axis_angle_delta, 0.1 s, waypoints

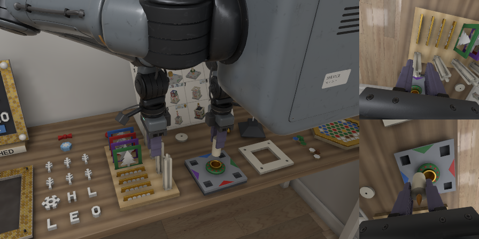R 317 -29 122, 0 0 -100, -100 6 0, 29. L 283 205 189, 0 0 -100, 100 -5 0, 26. Base. Camera -377 420 749, 76 -34 -55, -40 -92 2

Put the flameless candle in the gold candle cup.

right position: -1.2 0.7 0.0; rotation: -0.72 0.27 0.64 0.6; gripper: 2.0
left position: 0.0 0.0 0.0
base: 0.0 0.0 0.0
